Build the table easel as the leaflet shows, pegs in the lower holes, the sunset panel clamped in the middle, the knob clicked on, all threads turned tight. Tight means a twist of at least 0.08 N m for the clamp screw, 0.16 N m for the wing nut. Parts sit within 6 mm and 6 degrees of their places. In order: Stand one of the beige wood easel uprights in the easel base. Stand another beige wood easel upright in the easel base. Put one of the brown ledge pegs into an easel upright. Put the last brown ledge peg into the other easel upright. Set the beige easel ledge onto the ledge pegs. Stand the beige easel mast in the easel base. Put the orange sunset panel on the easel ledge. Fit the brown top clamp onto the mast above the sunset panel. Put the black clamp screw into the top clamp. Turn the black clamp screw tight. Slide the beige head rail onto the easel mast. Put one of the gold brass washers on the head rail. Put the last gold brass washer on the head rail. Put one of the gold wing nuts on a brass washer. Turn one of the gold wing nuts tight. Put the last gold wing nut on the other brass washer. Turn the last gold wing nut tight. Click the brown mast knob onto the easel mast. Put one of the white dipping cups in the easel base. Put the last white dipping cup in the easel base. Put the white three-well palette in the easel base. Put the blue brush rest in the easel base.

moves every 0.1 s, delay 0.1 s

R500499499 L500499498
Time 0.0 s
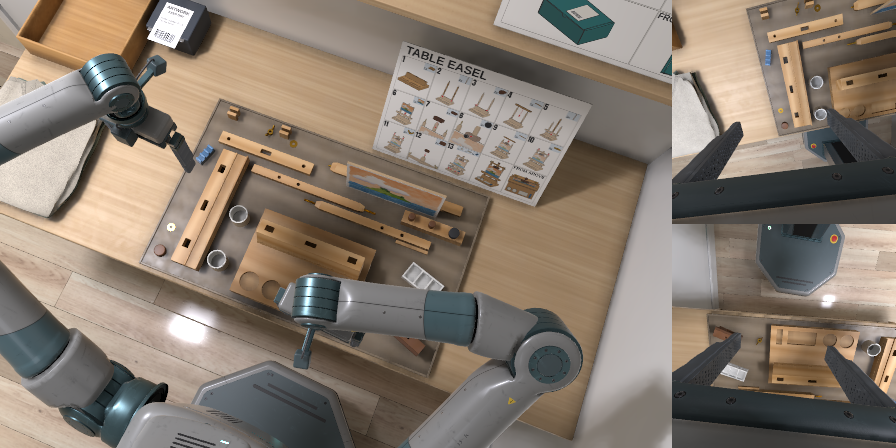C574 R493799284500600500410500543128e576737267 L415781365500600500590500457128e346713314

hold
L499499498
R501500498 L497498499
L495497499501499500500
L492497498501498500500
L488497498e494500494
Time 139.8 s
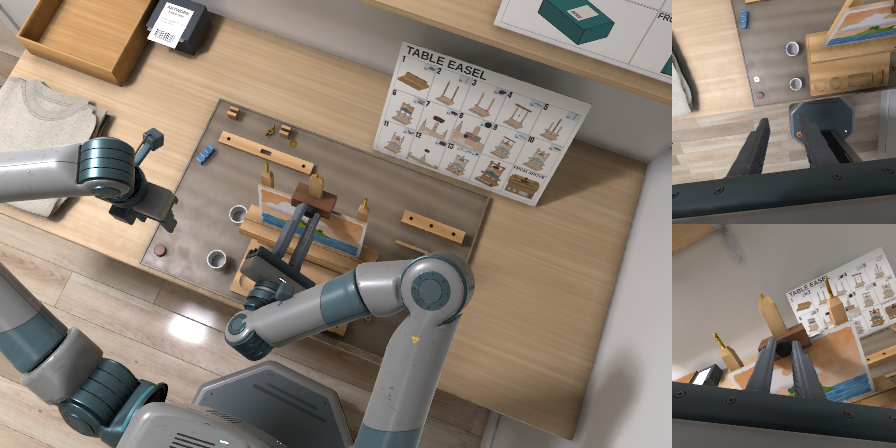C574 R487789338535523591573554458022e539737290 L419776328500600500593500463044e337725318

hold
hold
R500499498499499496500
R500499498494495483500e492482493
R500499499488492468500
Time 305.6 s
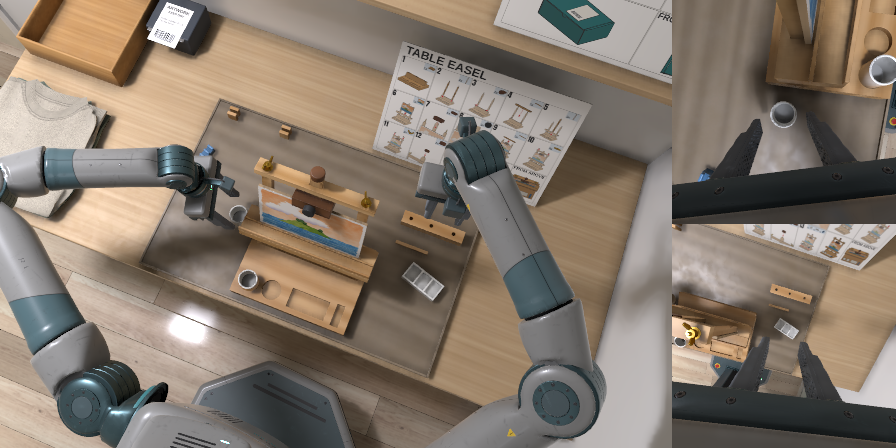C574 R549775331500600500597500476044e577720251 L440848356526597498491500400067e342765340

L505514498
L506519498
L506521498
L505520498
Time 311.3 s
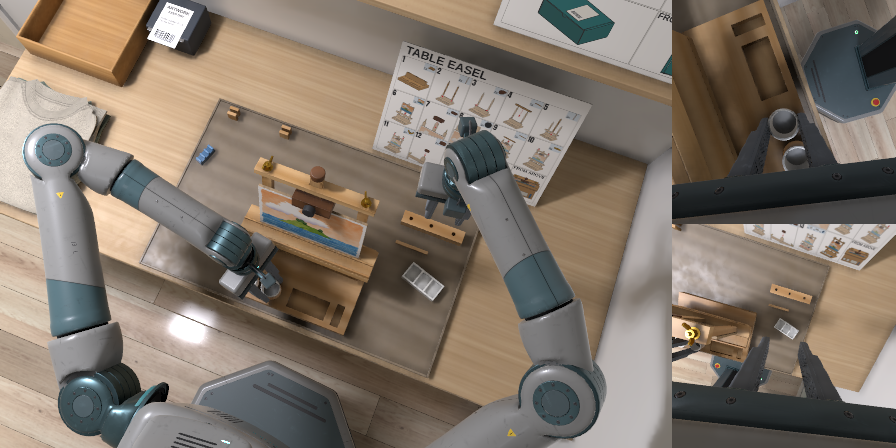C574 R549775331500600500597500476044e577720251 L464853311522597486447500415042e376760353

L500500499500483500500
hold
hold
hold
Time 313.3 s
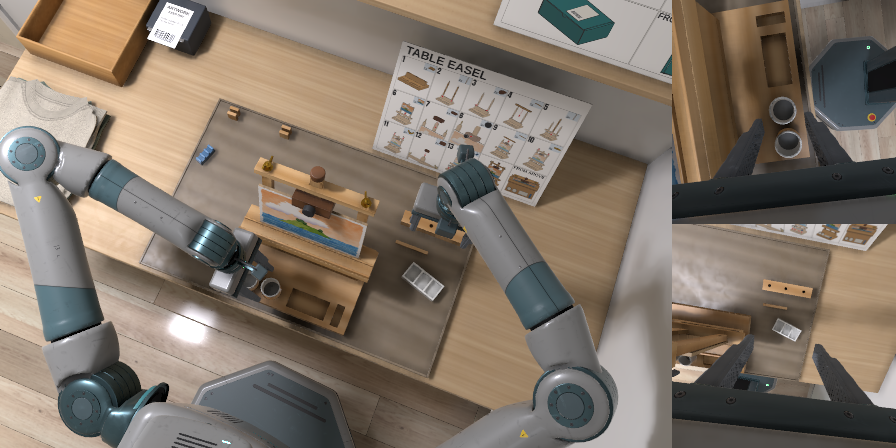C574 R550797327500600500593500464089e584727249 L458844313524597490463500407062e365755349

R500586482501516501500e517531502 L440497523
R500585482501515501500e515533505 L443506521
R501582482501515501500e513533507 L455510517
R501575483500513500500 L468511511
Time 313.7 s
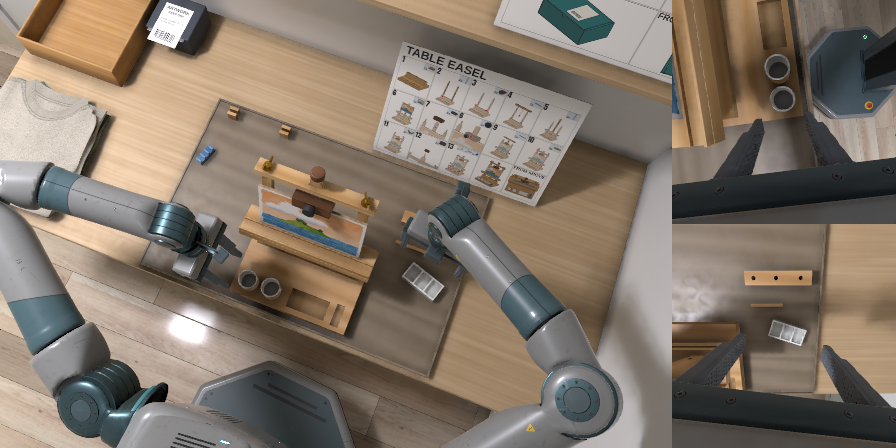C574 R550825322500600500585500448114e589736249 L440841321525596490463500407062e341760338

R501559486500511500500 L481507506
R501542490500507500500
R501524494
R500511496501502500500
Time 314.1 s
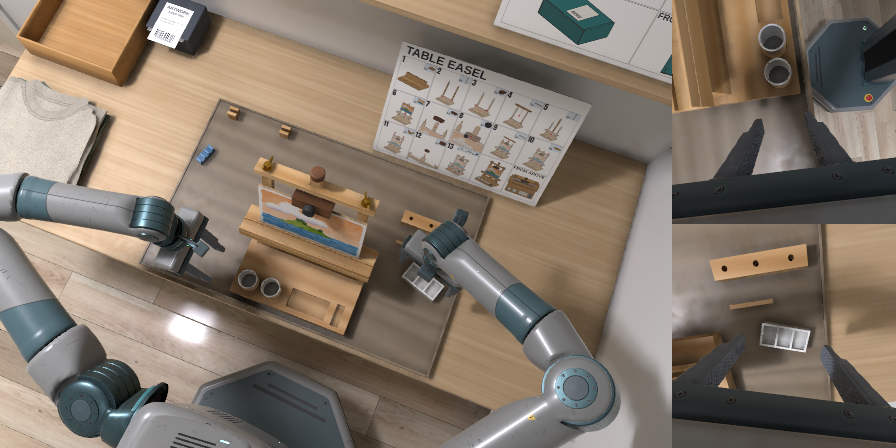C574 R551846317500600500578500437114e592745251 L432844324525596490463500407062e331764332

hold
hold
hold
hold
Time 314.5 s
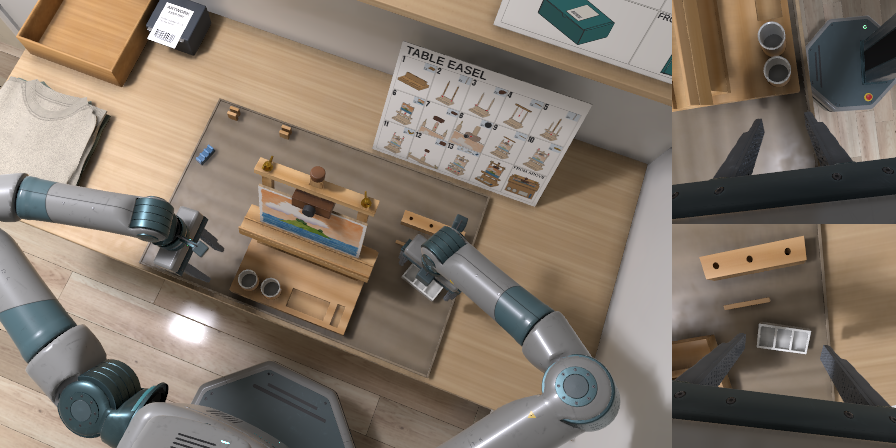C574 R551849317500600501577500436114e593746251 L431844324524597490463500407062e331764332

hold
hold
R500499500
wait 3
R500503499
R500507499
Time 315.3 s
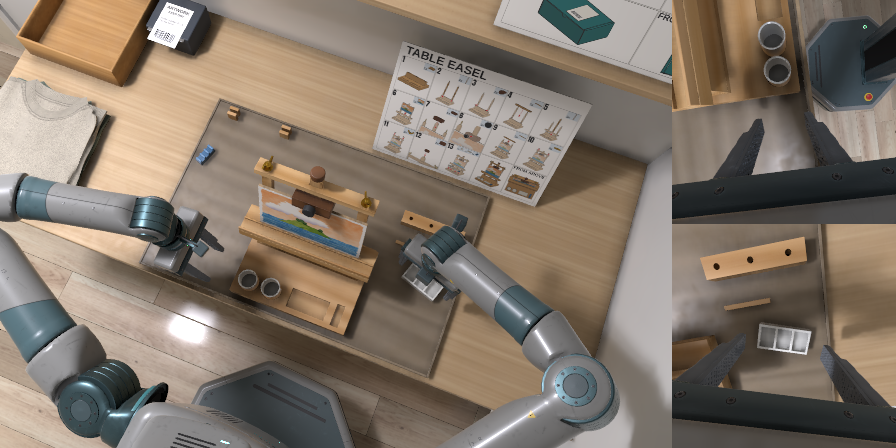C574 R551849317500600501577500436114e593746251 L431844324524597490463500407062e331764332

R500515499
R500520500e503518506
R500522500e505526506
R500520499
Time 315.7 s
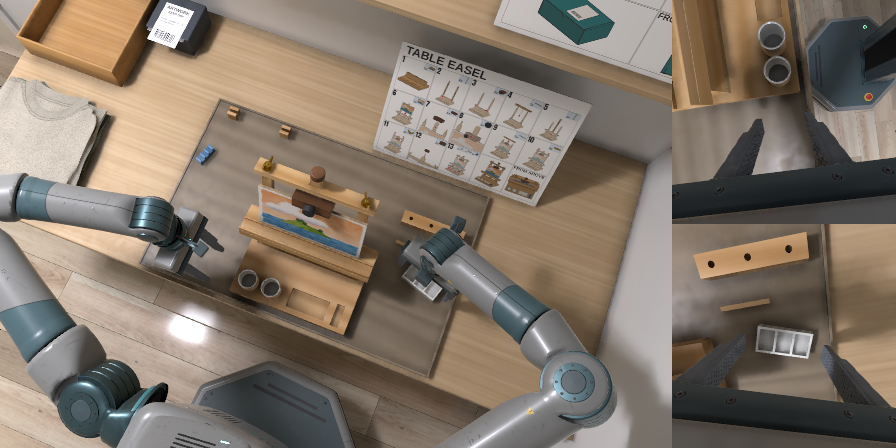C574 R550854317500600500577500436114e593749252 L431844324524597490463500407062e331764332

R500516499500500500500
R500510499
R500505499 L500499499
hold
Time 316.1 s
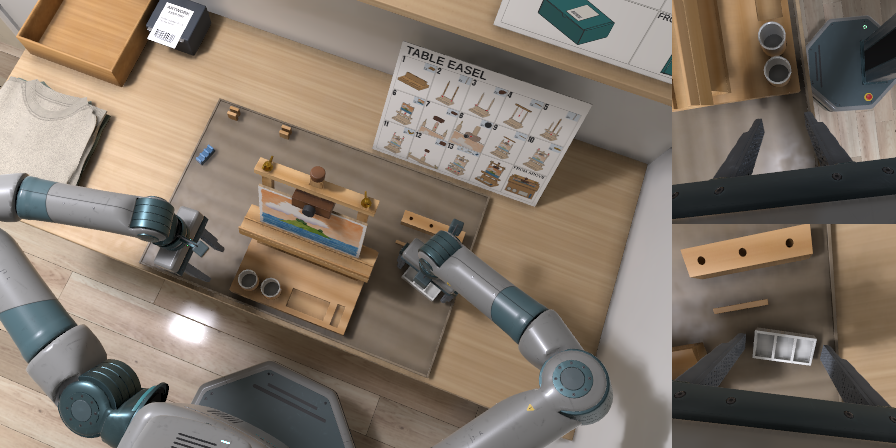C574 R551859317500600500577500436114e594755254 L431844324524597490463500407062e331765332

hold
R500500499500500500460
R500500499500500500460
R500499499500500500460
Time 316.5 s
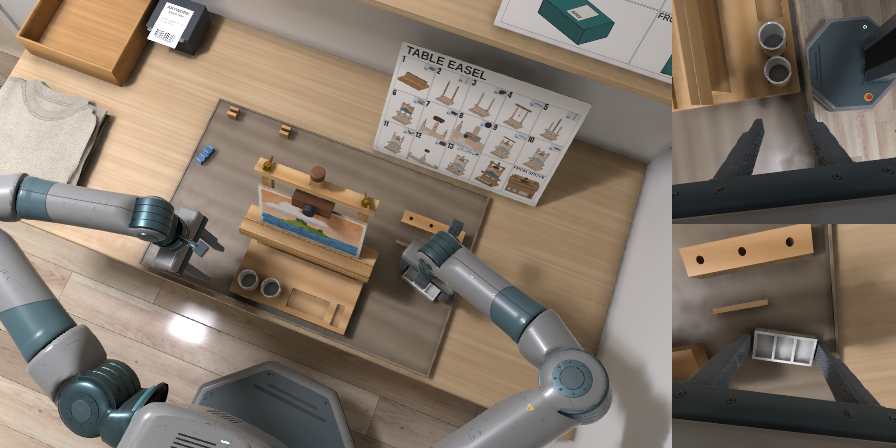C574 R551859317500600500577500436089e594755254 L431844324524597490463500407062e331764332

R500499499500500501490
R500499499500500501490
R500499499500500500490
hold
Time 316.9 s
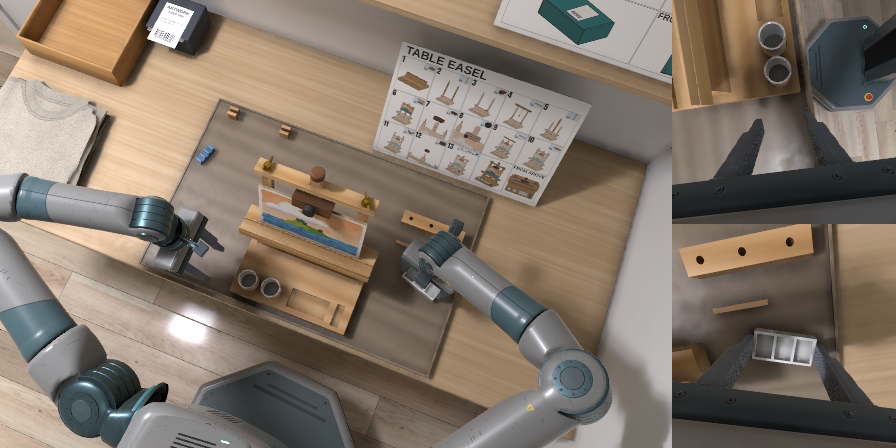C574 R550859317500600500577500436089e594755254 L431844324524597490463500407062e331765332

hold
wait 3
R500495498
R499489497
R494479490500498500500
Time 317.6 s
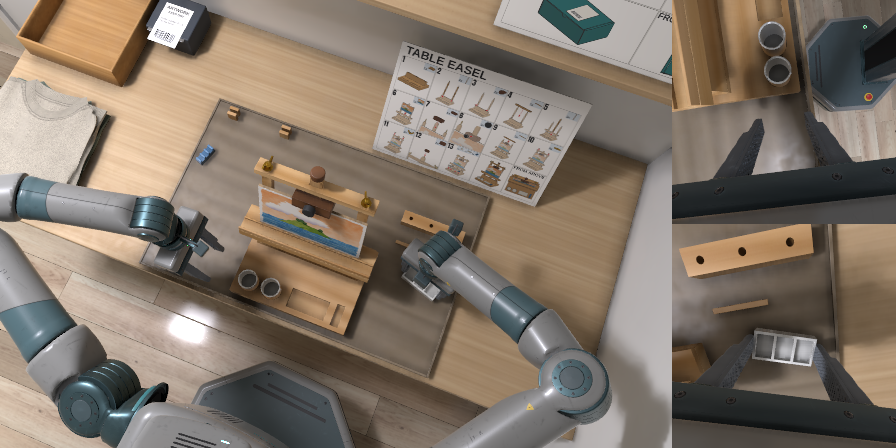C574 R550859317500600500577500436089e594755254 L431844324524597490463500407062e331765332

R489471482500496500500
R479464469500494500500
R470461459500492500500
R461463451500491500500e499473484
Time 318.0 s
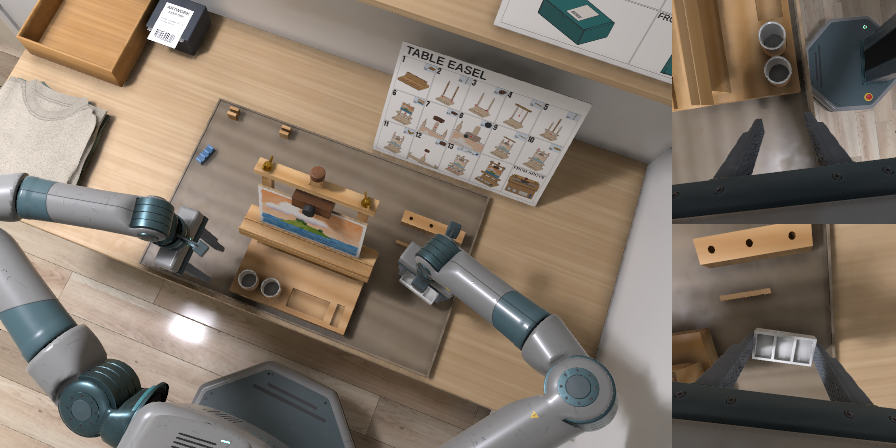C574 R548852313500600500579500439089e595751250 L431844324524597490463500407062e331765332

R454468448499490500500e495473490
R445475451499490501500e487474503
R438483457499490501500
R431492469499491501500
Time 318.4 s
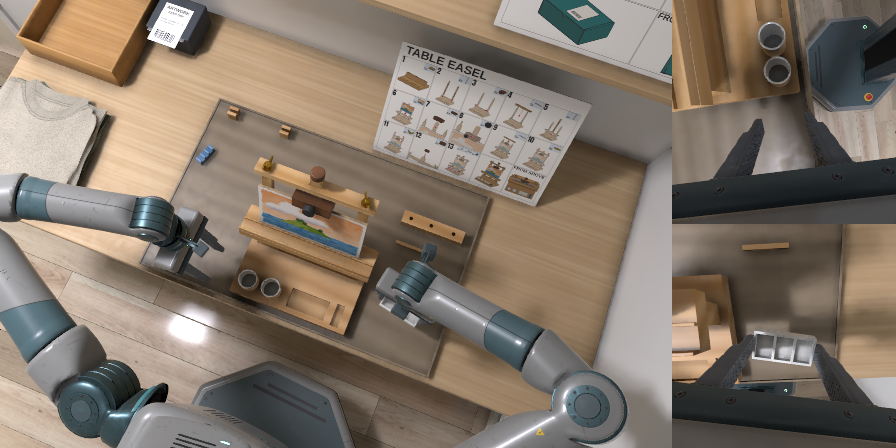C574 R531840296500600501586500448089e592740247 L431844324524597490463500407062e331764332

R427500482499491500500
R426508498499492500500e448494563
R426514511500493501500e443501566
R432518521500494501500e443508562
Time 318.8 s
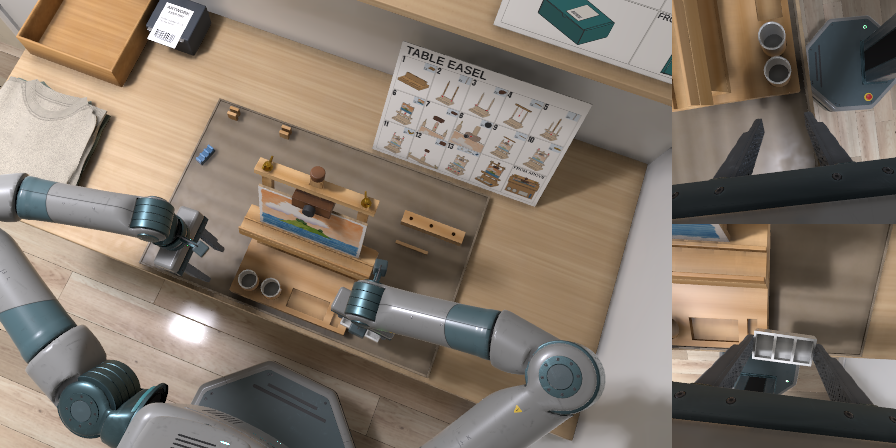C574 R512840290501600500590499456089e582736260 L431844324524597490463500407062e332764332

R439519526500495501500e447513555
R451517526500496501500e455516544
R461514524501497501500e465515533
R474510518501498501500e476512522
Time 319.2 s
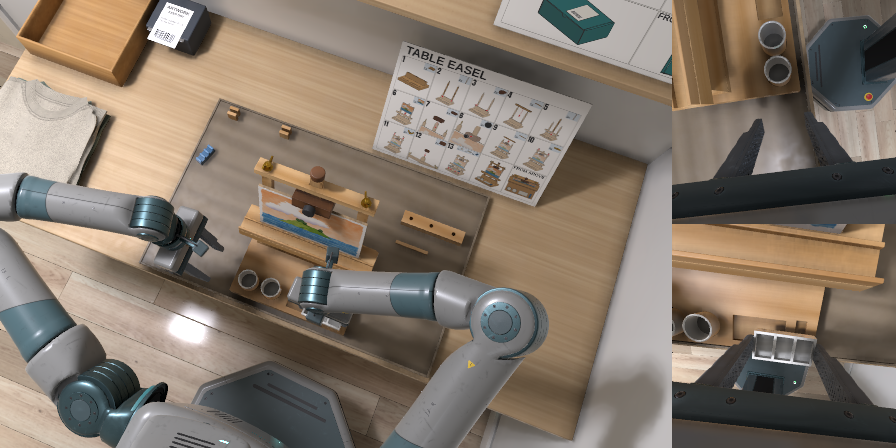C574 R492846298501600499592499461089e564739278 L431844324524597490463500407062e332764332

R483507512501498501500e485508514
R491503506
hold
R499500500
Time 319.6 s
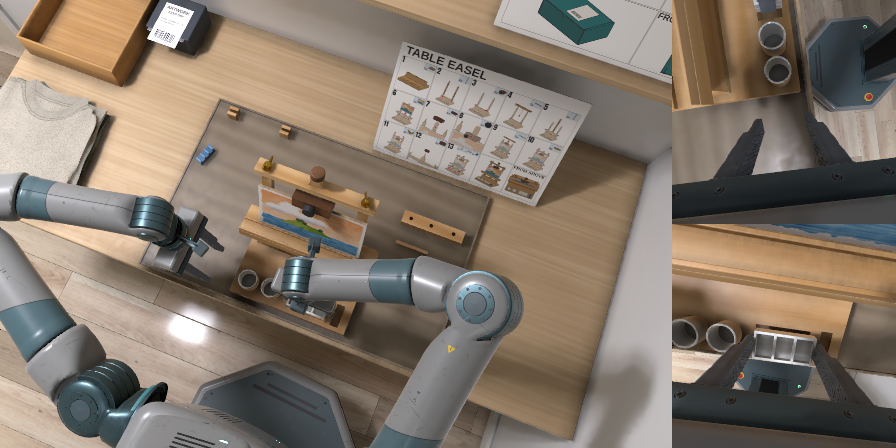C574 R485849303500600500593500464089e557742284 L431844324524597490463500407062e332764333

hold
hold
R500500499502500500500
R500501499503500500500
R500502499505500500500
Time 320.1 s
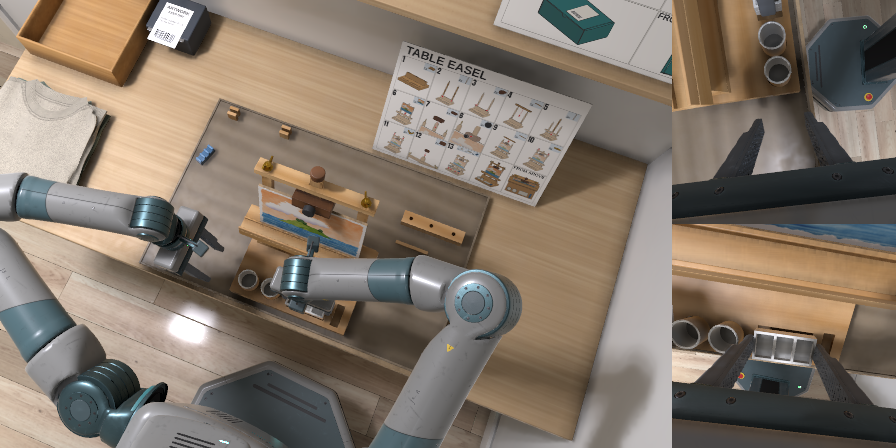C574 R484849303500600500593500464089e557742284 L431844324524597490463500407062e332764332

R500502499506500500500
R500502500506500501500
R500502499506500501500
R500503499
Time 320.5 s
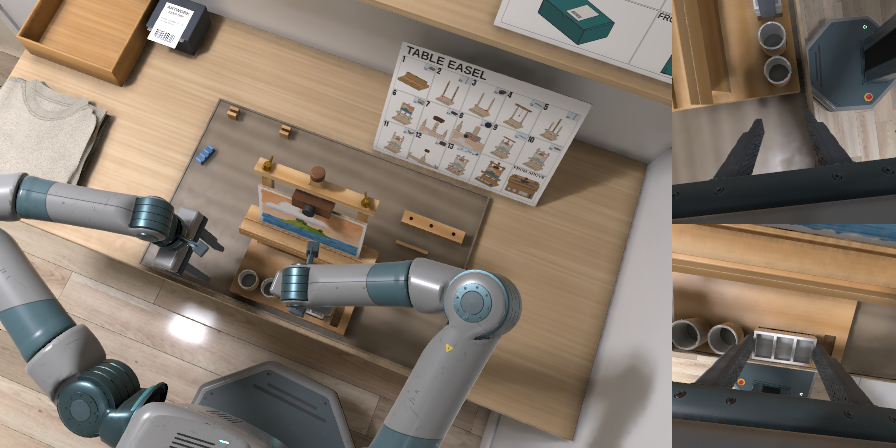C574 R484850303500600506593502464089e557741284 L431844324524597490463500407062e332764332

R501504499
R501504499
R501503499
R501502497
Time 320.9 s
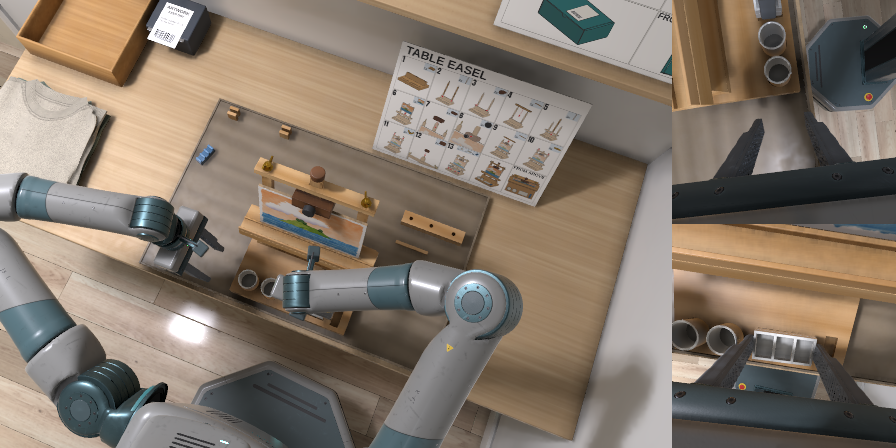C574 R484851304499600510593504464089e557742284 L431844324524597490463500407062e332764332

R501501495
R502501496497500499500
R501502498494500499500
R500504500493500499500
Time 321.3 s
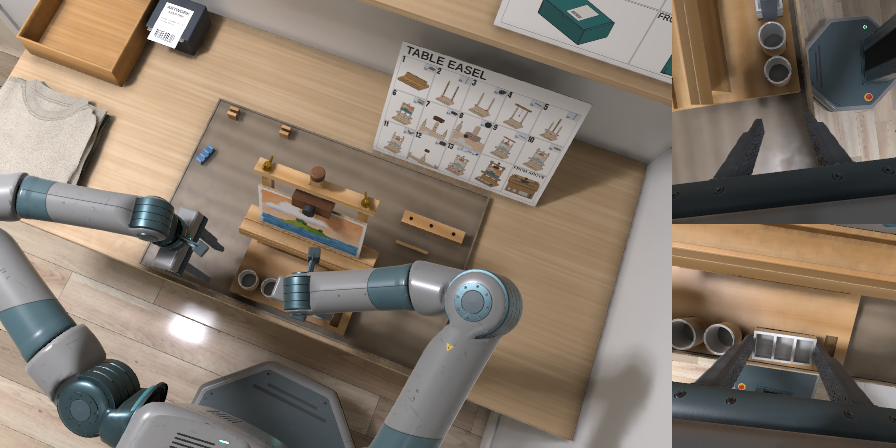C574 R484852303499600509593504464089e557743284 L431844324524597490463500407062e332764332

R500504501494500499500
R500504500496500500500
hold
R500502499
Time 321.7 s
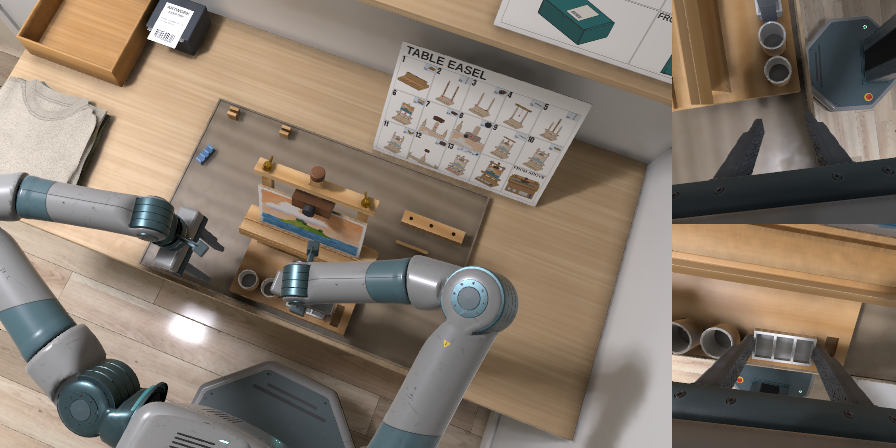C574 R484854303500600502593500464089e556745286 L431844324524597490463500407062e332764333

hold
hold
hold
R501500499500500500512
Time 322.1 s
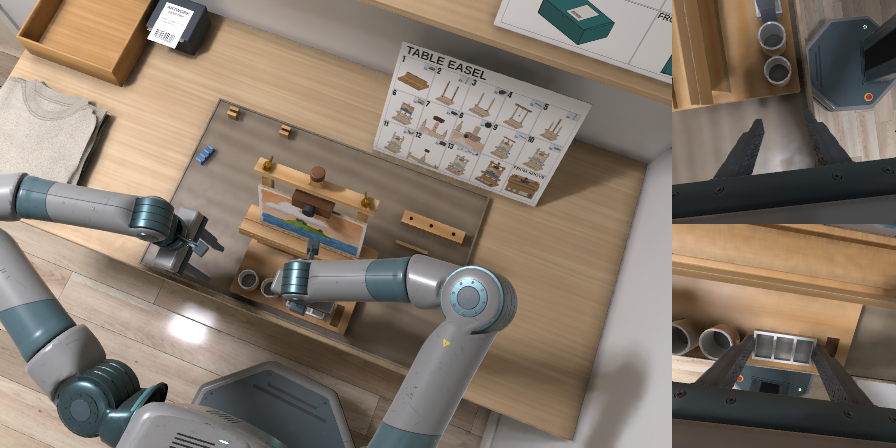C574 R484854303500600501593500464089e556745286 L431844324524597490463500407062e332764332

hold
hold
R500499499
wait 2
R500494499 L500500507501501500500
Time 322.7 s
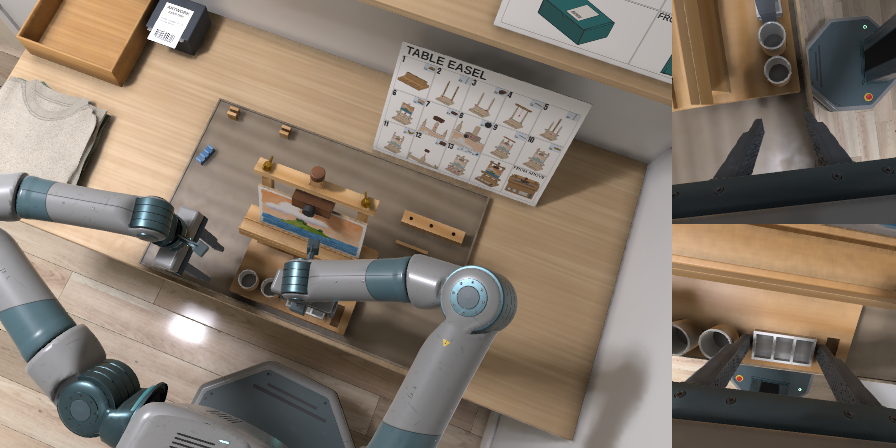C574 R484854303500600500593500464101e556746286 L431844324524597490463500407062e332764332

R501489498 L499500517501502501500
R504479496 L496501536503505503500
R509470493e511479484 L494502552504507505500e510496507
R521464486e522475473 L492504567505509506500e514495510
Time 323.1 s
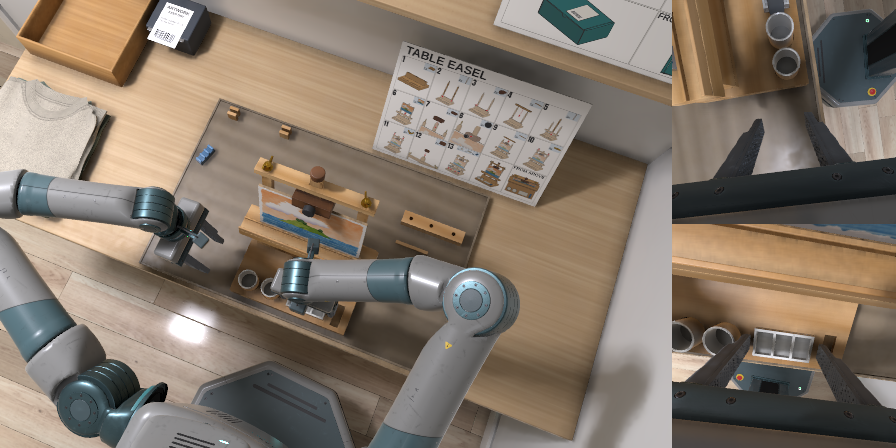C574 R485851303500600500593500464101e557744285 L430845331522597491460501408062e332765333

R535461478e535474461 L490504577505509507504e519494512
R551462472e550478448 L488504582505509508500
R562462470e558483437 L486504584506509509500
R570463474e561489430 L485505585506509509500
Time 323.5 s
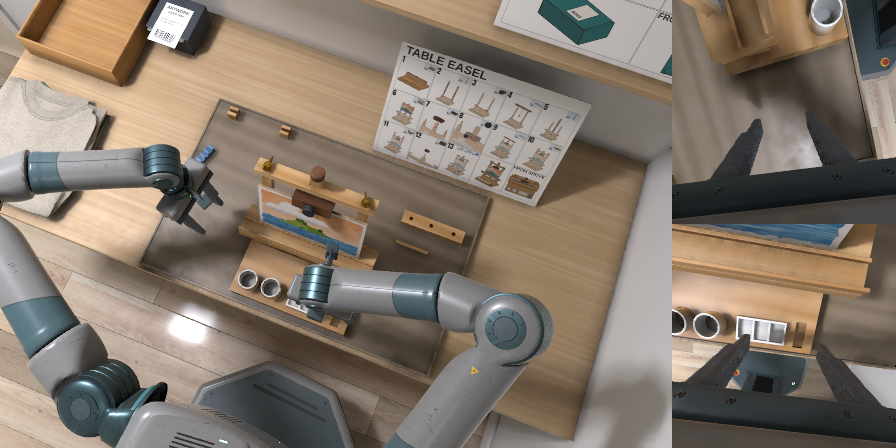C574 R496839297500600501593500464101e567735274 L427846355514599493451501413066e337763336

R574463482e558495426 L485505584506509509500
R575465496e551501431 L486504581505509508500
R574468511e540506443 L487504574505509507500
R569474530e527510464 L489503559504507505500
